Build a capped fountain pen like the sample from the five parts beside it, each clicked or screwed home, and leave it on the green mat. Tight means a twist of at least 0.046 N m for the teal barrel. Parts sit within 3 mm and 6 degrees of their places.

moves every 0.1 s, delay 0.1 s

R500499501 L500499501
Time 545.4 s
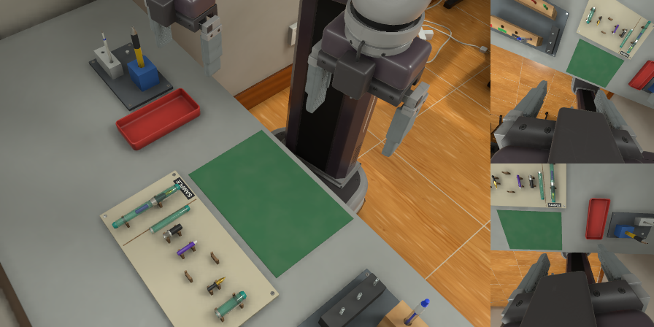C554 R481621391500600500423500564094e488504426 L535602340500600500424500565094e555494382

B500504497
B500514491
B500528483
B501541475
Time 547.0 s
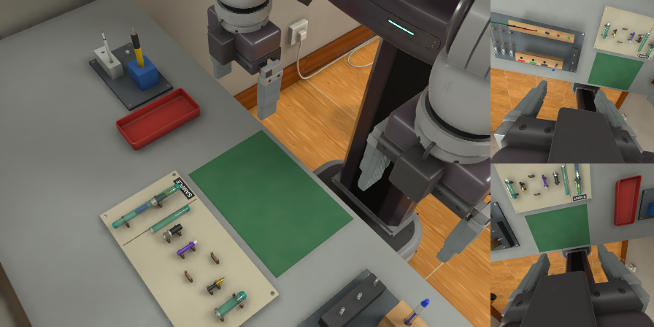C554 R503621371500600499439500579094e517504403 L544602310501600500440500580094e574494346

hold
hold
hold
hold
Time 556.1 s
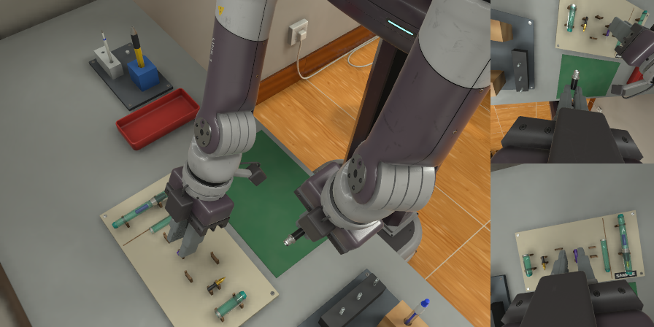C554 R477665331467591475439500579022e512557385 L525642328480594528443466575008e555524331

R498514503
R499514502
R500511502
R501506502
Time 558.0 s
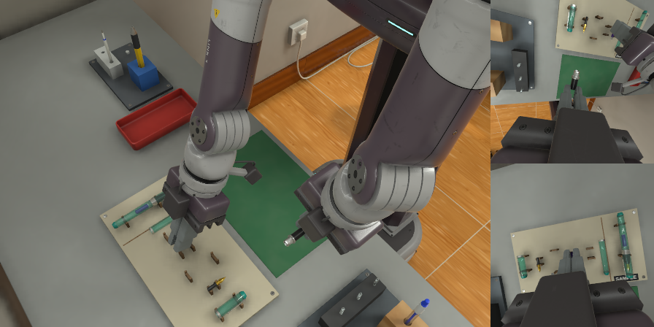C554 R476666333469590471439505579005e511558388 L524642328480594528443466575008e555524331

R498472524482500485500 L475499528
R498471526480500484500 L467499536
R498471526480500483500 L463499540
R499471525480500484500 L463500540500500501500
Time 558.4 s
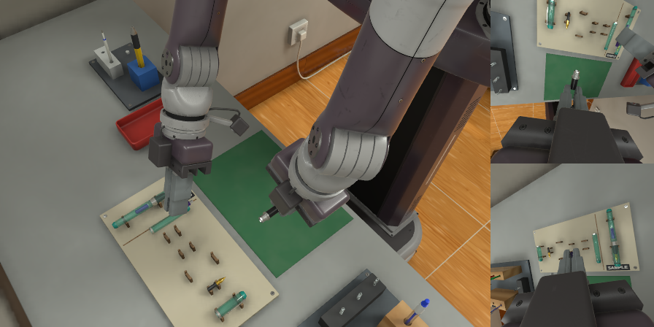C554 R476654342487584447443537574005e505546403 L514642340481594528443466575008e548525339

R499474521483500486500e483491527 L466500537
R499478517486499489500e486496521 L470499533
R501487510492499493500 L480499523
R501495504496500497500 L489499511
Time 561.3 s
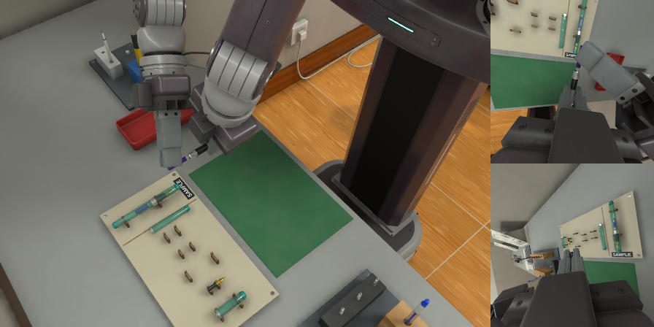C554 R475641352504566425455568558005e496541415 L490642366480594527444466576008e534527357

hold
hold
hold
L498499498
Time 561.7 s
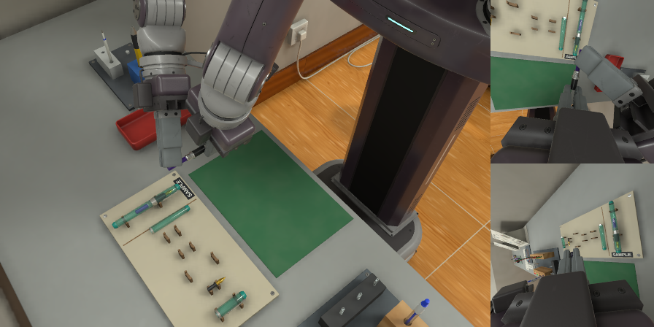C554 R475641352504566425455568558005e496541415 L489642365480594527444466576008e534528357

L496499496
L493500494
L491499493
L491499492
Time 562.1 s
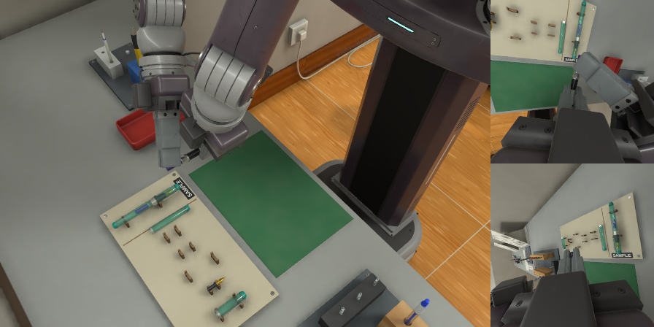C554 R474641352503566425455568558005e496541415 L487642363480594528444466576008e532528356

L491499492
L492500493
hold
L493499495
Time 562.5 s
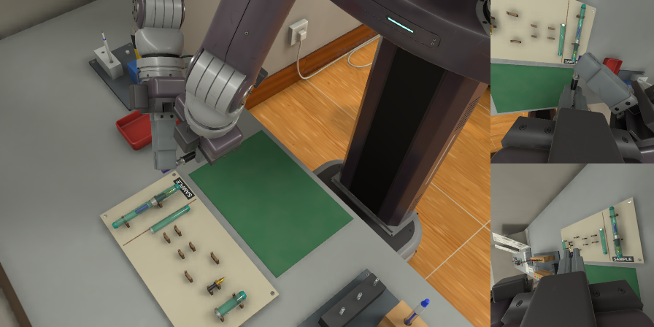C554 R473641351501565424455568557005e496541415 L485642362481594529444466576008e531529354

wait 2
L497499498
L501499500
L504499503
L507499505
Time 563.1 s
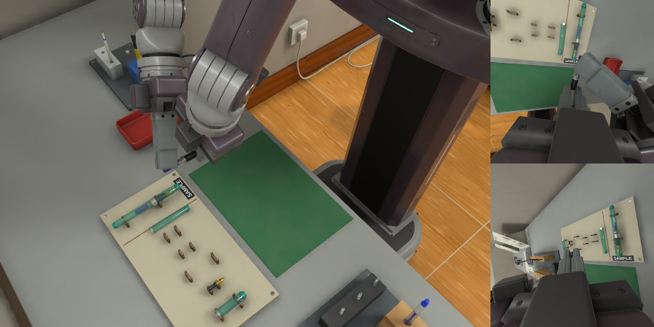C554 R474641351502565424455568557005e496541415 L486642363481594529444466575008e532529355

L506499504
L505499503
hold
hold
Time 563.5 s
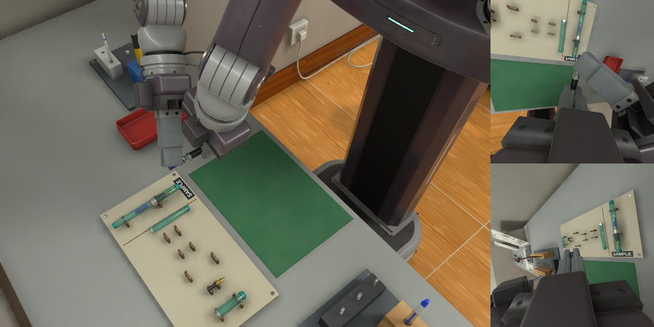C554 R475641353505566425455568557005e496541415 L488642364479594527444466575009e533528356

hold
R501499501500500500500 L504499502
L507499505
L509499506
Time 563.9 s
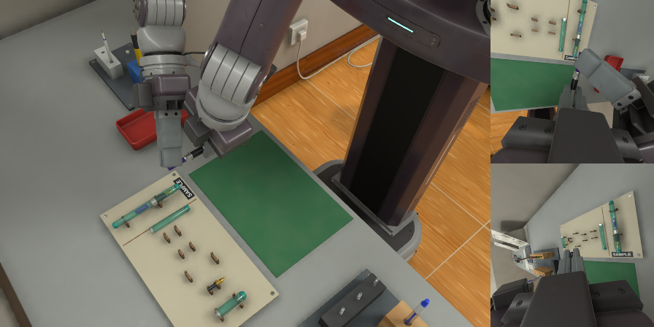C554 R475641352505566425455568558005e496541415 L489642365480594527444466576008e533528356

R501499500 L508499506
L506499504
hold
hold
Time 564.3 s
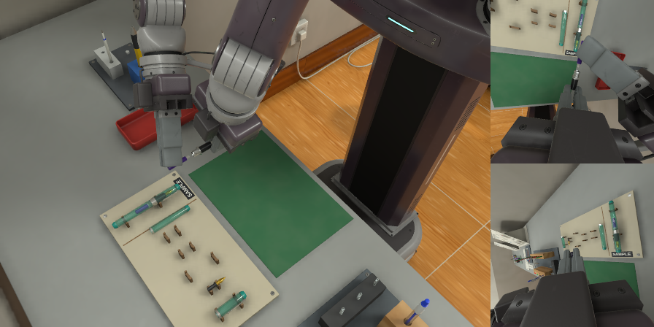C554 R475641353505566425455568558005e496541415 L491642367479594527444466576008e535527358

hold
hold
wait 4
L499499499
L498499498
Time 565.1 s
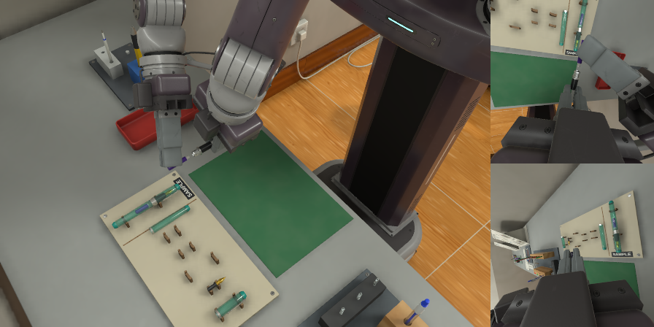C554 R475641353505566425455568558005e496541415 L491642367480594527444466576008e535527358

L497500498
L496500498
L497499497
L497499497
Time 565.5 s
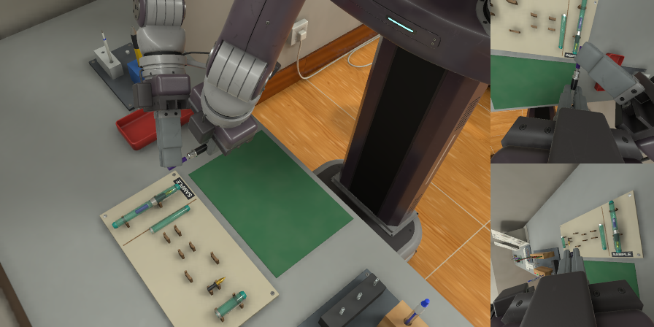C554 R475641353505566425455568558005e496541415 L490642366480594527444466576008e534527357

hold
hold
hold
L499499498
L496499496
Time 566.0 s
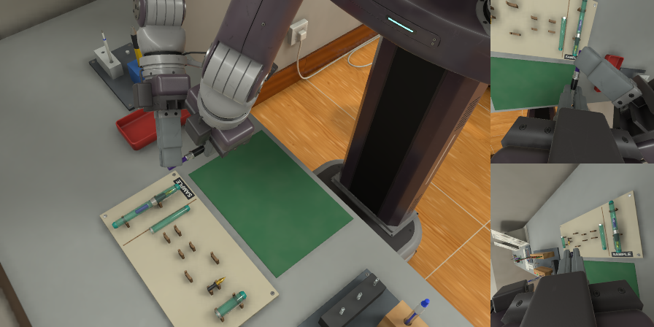C554 R475641353505566425455568558005e496541415 L489642365480594527444466576008e533528357

L493499494
L491499493
L489499492
L487499490
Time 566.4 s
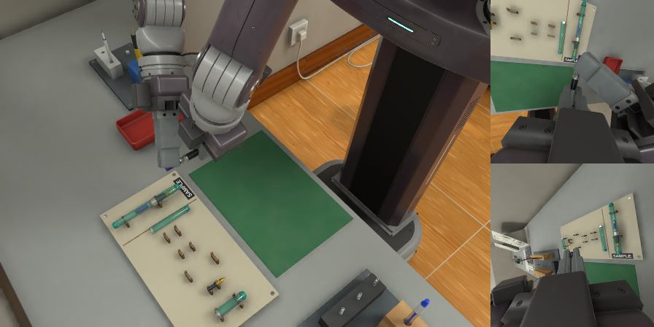C554 R474641352503566425455568558005e496541415 L486642363481594528444466576008e532529355

L488500491
L489499492
hold
hold
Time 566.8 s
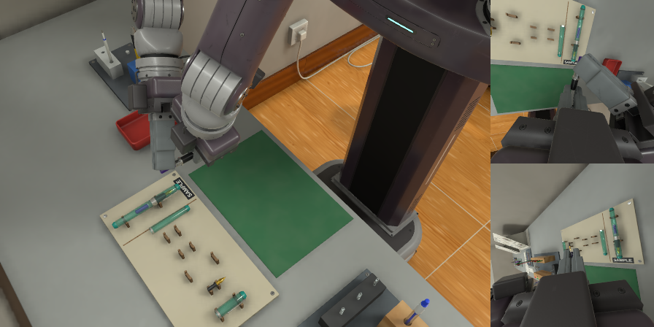C554 R472641351501565424455568557005e496541415 L485642362482594529444466576009e531530354

hold
L495499496
L498499499
L503499503
L507499505
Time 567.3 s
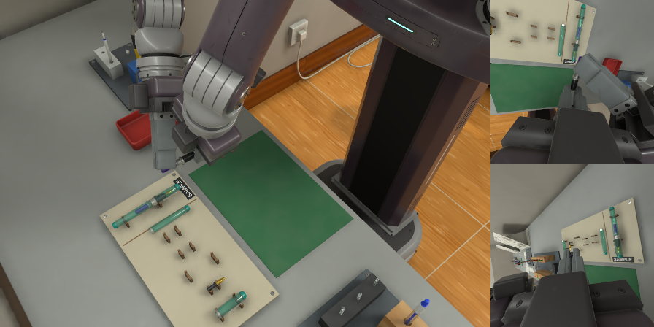C554 R473641351502565424455568557005e496541415 L485642362482594529444466575009e531529354

L506499505
L505499504
hold
hold
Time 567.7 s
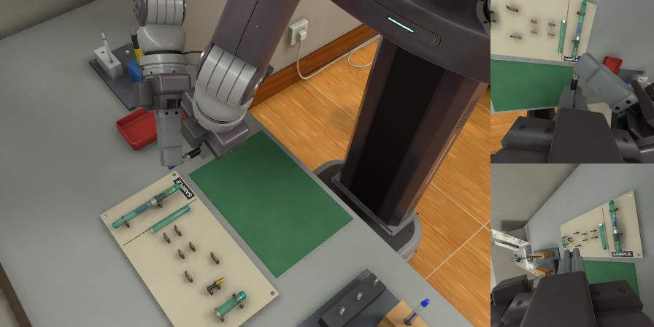C554 R475641353505566425455569557005e496541415 L487642364480594527444466575009e533528356

hold
R500499499500501500517
hold
hold
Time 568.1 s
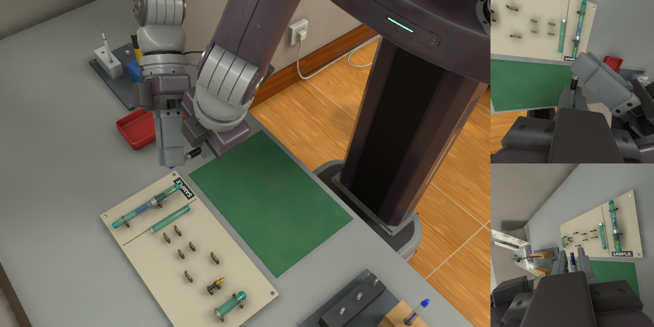C554 R475641353505566425455569557022e496541415 L488642364480594527444466575009e533528356

hold
R500499501 L502499500
R499497502
R499495504 L507499496
R498493505 L515499489
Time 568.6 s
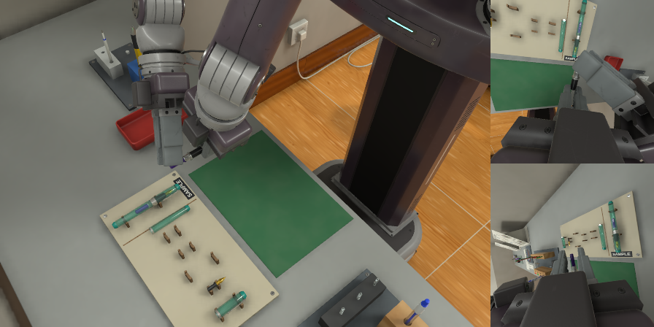C554 R475640353505566425456569558022e496540415 L488642364480594527444466576009e533528356

R498494504501498503505 L526499479500499500500
R499498502502495507500 L536499470
R500502500503492512500 L542500466
R500506499505487519500 L544500464500499499500
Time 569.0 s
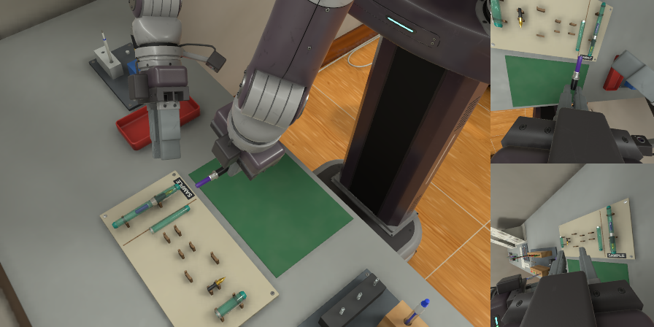C554 R473639355503568427448564557027e496538417 L500642353479594527444465575009e539526350

R500508500507483524500 L541500468
R499507500508482525500 L534500474
R499507500509480525500 L524500482
R499508500510479524500 L512499491
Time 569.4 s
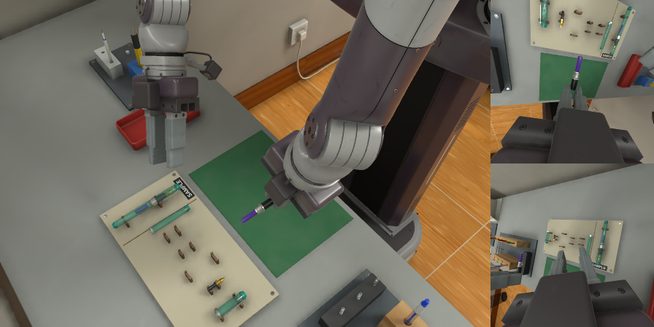C554 R473643354496576435417533544027e500539416 L516642339479594527443465574009e549525340

R499508501510479523500 L504499497
R499508501511478522500
R500507500512478520500
R500507500512477519500
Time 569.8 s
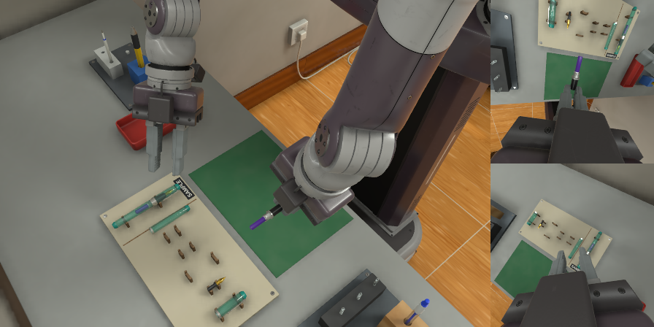C554 R472647354489583446401496515027e505541414 L517642338479594527443466574009e551524338

R499507501512477518500
R499507501512476517500
R500508501513476516500
R500508501513475514500
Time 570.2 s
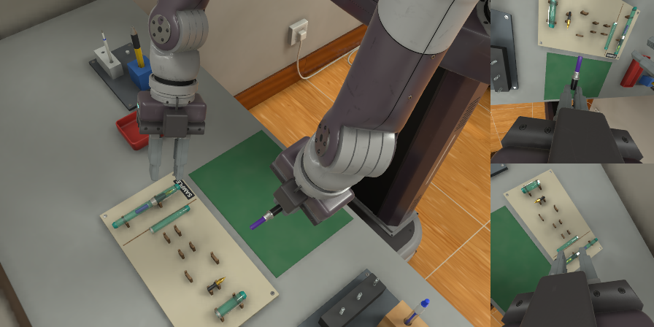C554 R472650354483589457408470475027e506541409 L517642338479594527443466574009e551524338

R500507500513474513500
R500507500514474512500
R500508501514474510500 L501500501
R500508501514473509500
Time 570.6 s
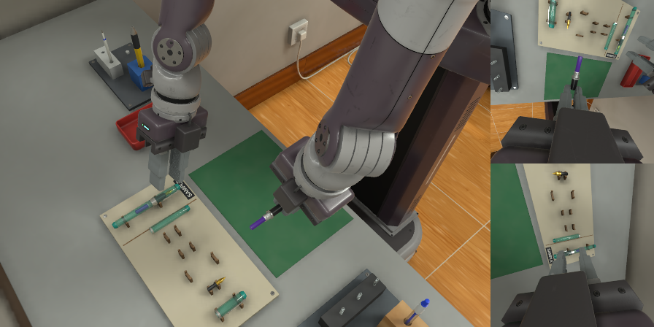C554 R471654353480593470433465435027e503540400 L517642338479594527443466574009e551524338

R500506500513475507500
R500505499511479505500
R500504499509481504500
R500503499507483502500
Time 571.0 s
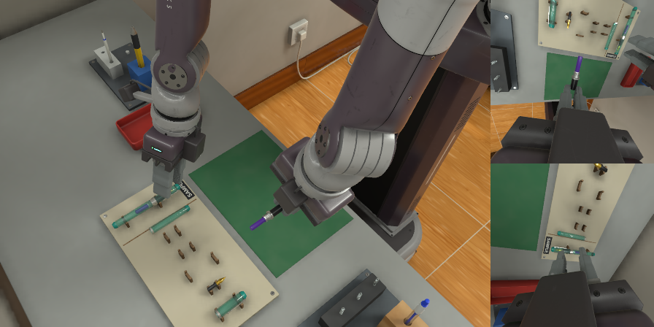C554 R471658353481596481465475410027e497538387 L517642337479594527443466574009e551524338

R500502500505486501500e496501495 Le496499496
R500502500505488501500
R500502499505488501500
R500502500505488500500
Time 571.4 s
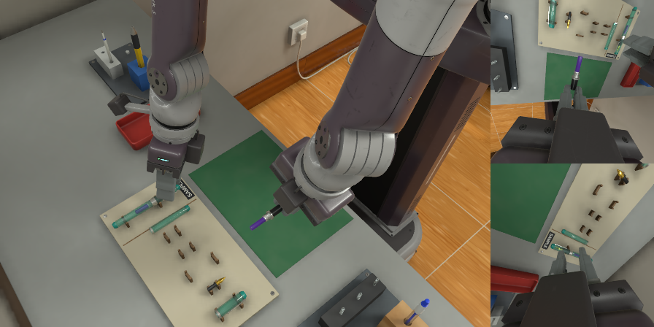C554 R471660353482597486486483402027e495538383 L517642338479594527443466574009e550524337

R500503500506485499500
R501505499508479498500
R503506499509475497500
R504506499508472496500
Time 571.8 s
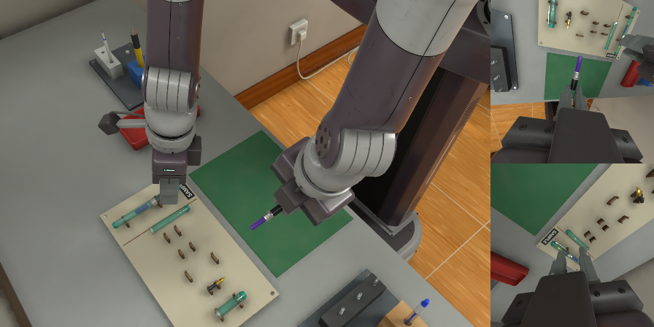C554 R472662353487599492512494401027e495541382 L517642338479594527443466574009e550524337

R505508499507471494500
R505509498505472493500
R505510497503476494500
R504509498502485496500
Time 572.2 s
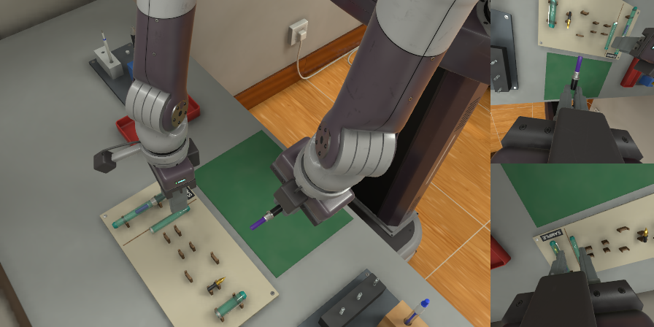C554 R473666352498600499552500414027e494547381 L517642338479594527443466574009e550524337

R503506499501493498500
hold
hold
R501499501
hold
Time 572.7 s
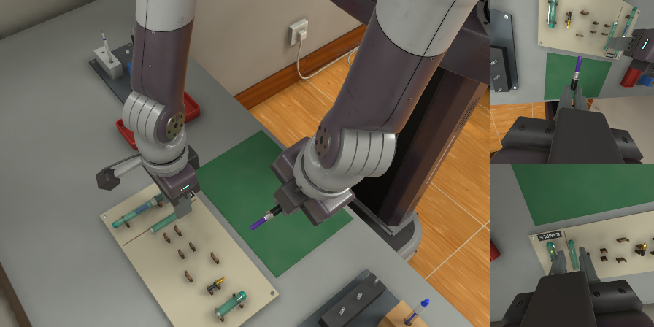C554 R474668351500600500560500420027e493551380 L517642338479594527443466574009e550524337

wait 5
R500499501
L500499502
hold
hold
R500502502
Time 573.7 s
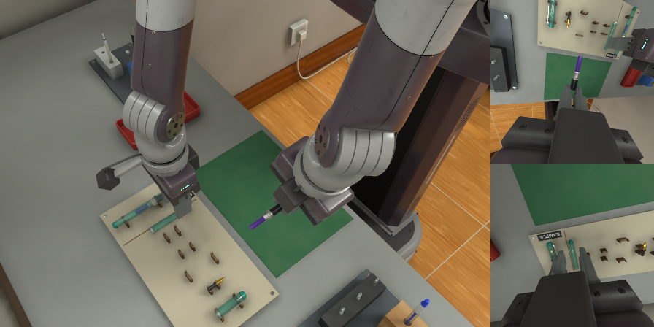C554 R474668351500600500560500420027e493551380 L517642338479594527443466574009e550524337

R500506502500499500500
R500511502
R500514501
R500513501
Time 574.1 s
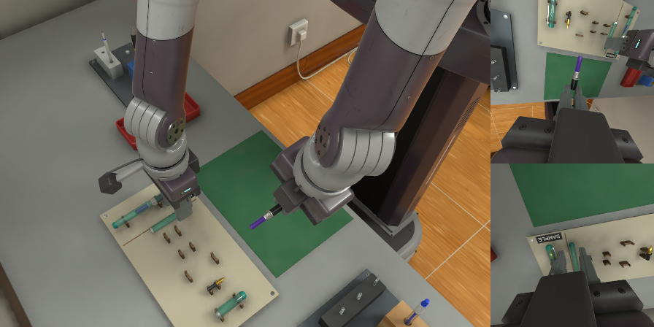C554 R474672351500600500561500421027e493553380 L517642338479594527443466574009e550524337

R501511501
R501506501
hold
hold
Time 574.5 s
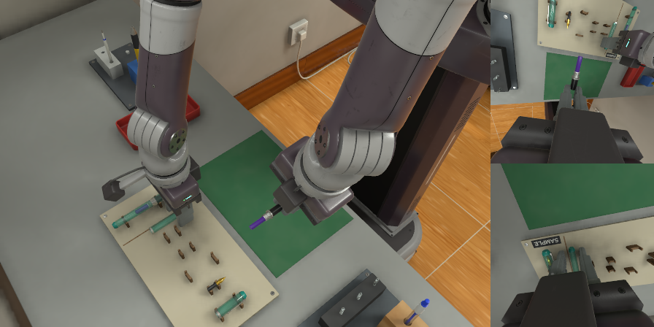C554 R474676351500600500561500420027e493558380 L517642338479594527443466574009e550524337

R500499501499500501473
hold
R501499501500500500500
hold
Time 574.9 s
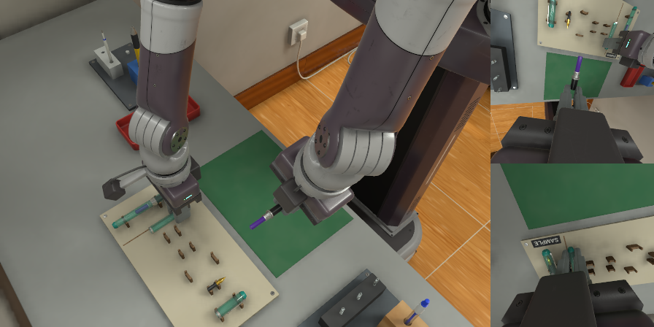C554 R474676351500600500561500420011e493558380 L517642338479594527443466574009e550524337

hold
hold
R500496500
R500491500
R501486501500503499500
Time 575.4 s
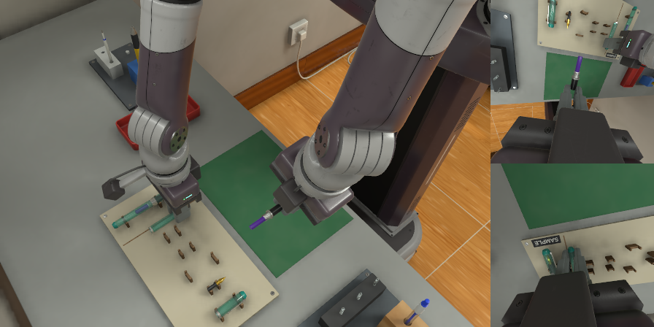C554 R474675351500600500561500420011e493557380 L517642338479594527443466574009e550524337

R501484502500508499500
R500485501500515498500
R500487501500523496500
R499489501500527495500
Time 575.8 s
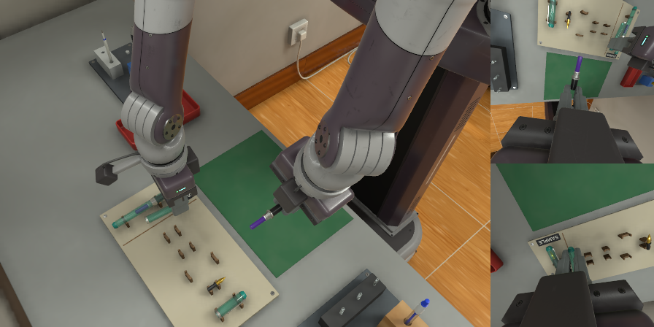C554 R474669351502600499546498411011e493552381 L517642338479594527443466574009e550524337

R499491500500529494500
R500491500500530494500
R500491500500530494500
R500491501501529493500
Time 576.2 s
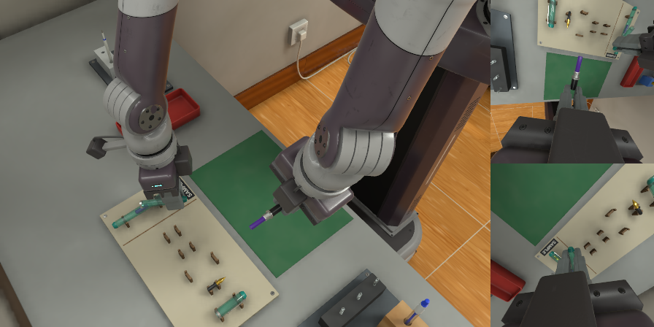C554 R474665351510599496501496400011e490549383 L517642338479594527443466574009e550524337

R500490500501529492500
R500490500501530492500
R500491500502530492500
R499491500502529491500
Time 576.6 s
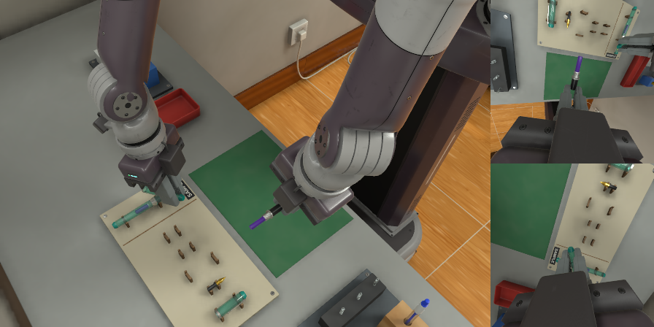C554 R474661351519598491456500410011e487547386 L517642338479594527443466574009e550524337

R499490499502529491500
R500490499502529491500
R500490500502528490500
R500490500502528489500
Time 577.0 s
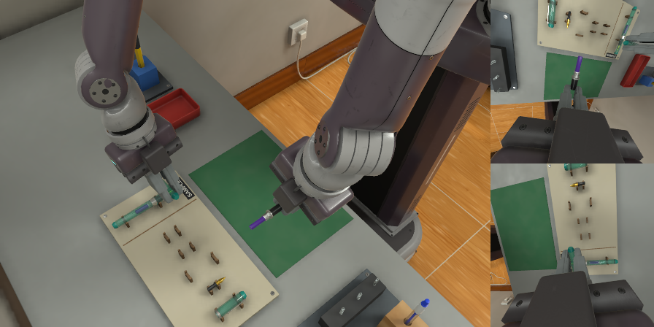C554 R473657350527595483422511439011e484545389 L517642338479594527443466574009e550524337

R500490500503528488500
R500490499503528488500
R500490499503528488500
R500490499503527487500
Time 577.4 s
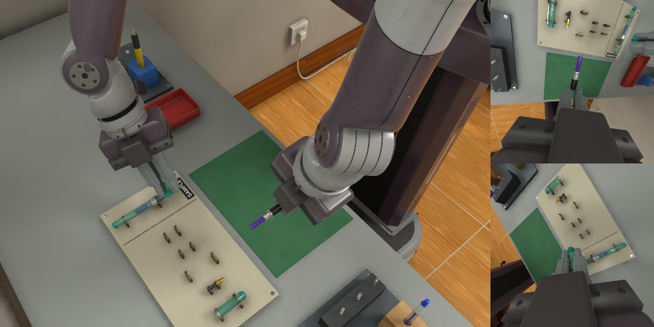C554 R473653350534590473407529478011e481544392 L517642338479594527443466574009e550524337

R499490499503527486500
R499490499503527486500 L500499502
R499490499503526485500 L497498506
R499490499504525485500 L490497518
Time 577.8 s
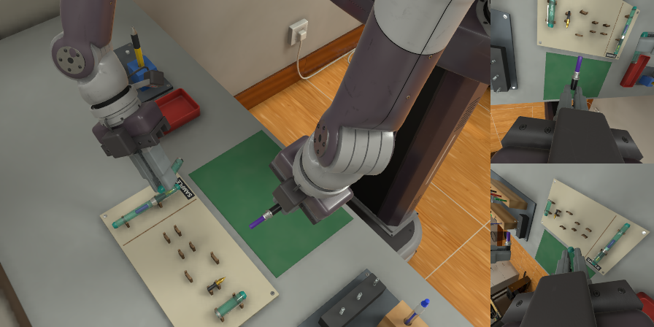C554 R472649349539584461415549519011e478543396 L517642338479594527443466574009e550524337

R499490499504525484500 L483496529
R499489500503525484500 L478495538
R498488500502522486500 L476495542
R498490499502515490500 L479495536
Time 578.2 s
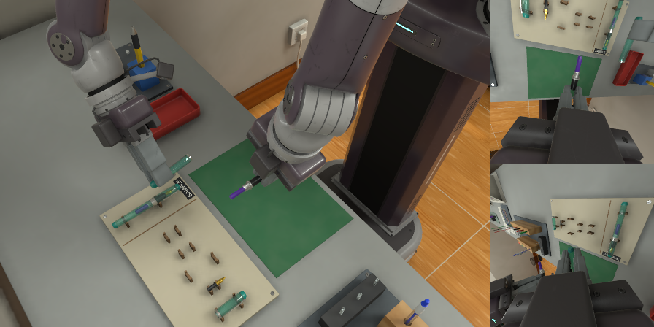C554 R471645348541576450443565550011e476542399 L509640352480594527442467575009e546523346

R500493499501509494500 L484496525
R501496500500505497500 L492497513
R501498500 L498498504
hold
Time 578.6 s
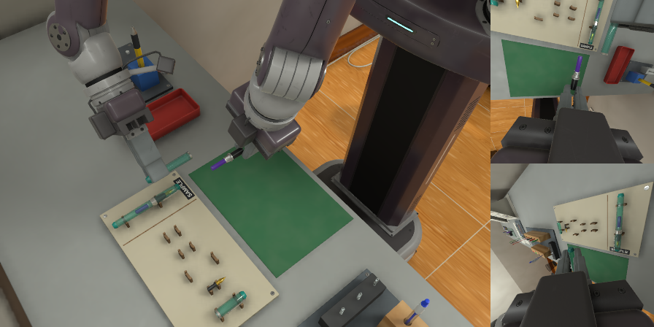C554 R471642348541573445456569558011e475540401 L503639362480594527443466574009e542522354

L501499500
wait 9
R502499500
hold
hold
